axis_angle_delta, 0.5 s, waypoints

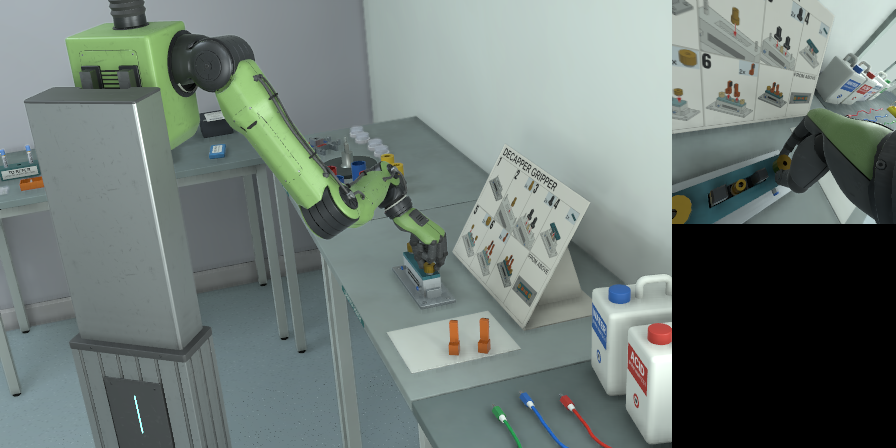R 340 -467 81, 7 2 -100, -23 -97 -4, 8, tips 11 29 123, 16 62 125, 7 44 69, -10 40 61. Base. Camera -1420 -999 979, 85 36 -39, 35 -93 -10

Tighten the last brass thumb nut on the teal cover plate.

position: -0.1 0.1 0.1; rotation: 0.02 0.13 -0.99 2.1; gripper: 0.0; thumb: 1.2 4.0 -2.0; index: 0.8 -3.6 -2.0; middle: 0.0 0.0 -0.6; ring: 0.0 0.2 -0.5
base: 0.0 0.0 0.0
